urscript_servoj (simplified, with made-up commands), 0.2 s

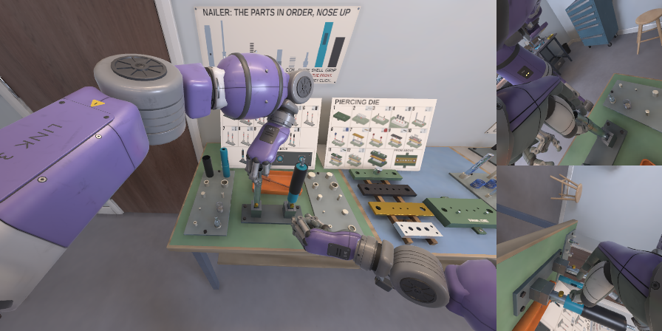R joints 85 70 -98 127 -108 -8 87, 434 -89 886, 86 37 -34, -40 92 0, 12, tips 15 28 124, 15 66 125, 6 43 74, -10 40 66. L joints 126 5 -105 59 122 -115 -148, 492 43 981, 1 2 -100, 92 -39 0, 13, tips 14 -31 125, 24 -57 125, 5 -61 125, -10 -43 56. Torso joints 408. Base. Head 10 42. Camera 177 14 1295, 73 13 -67, 17 -99 0
right: servoj([1.4886, 1.2299, -1.7167, 2.2096, -1.8849, -0.1355, 1.5120])
right: rq_move(223)
right: set_thumb([0.015, 0.028, 0.124])
right: set_index([0.015, 0.066, 0.125])
right: set_middle([0.006, 0.043, 0.074])
right: set_ring([-0.010, 0.040, 0.066])
left: servoj([2.2008, 0.0855, -1.8303, 1.0217, 2.1290, -2.0110, -2.5814])
left: rq_move(220)
left: set_thumb([0.014, -0.031, 0.125])
left: set_index([0.024, -0.057, 0.125])
left: set_middle([0.005, -0.061, 0.125])
left: set_ring([-0.010, -0.043, 0.056])
set_torso([0.408])
set_base([0.000, 0.000, 0.0000])
set_head([0.1729, 0.7334])

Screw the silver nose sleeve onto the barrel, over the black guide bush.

right: servoj([1.4830, 1.2282, -1.7121, 2.2089, -1.8792, -0.1339, 1.5050])
right: set_middle([0.007, 0.043, 0.074])
left: servoj([2.1915, 0.1637, -1.8195, 1.0281, 2.2603, -1.8934, -2.2767])
left: rq_move(210)
left: set_thumb([0.014, -0.029, 0.125])
left: set_index([0.024, -0.060, 0.125])
left: set_middle([0.005, -0.064, 0.125])
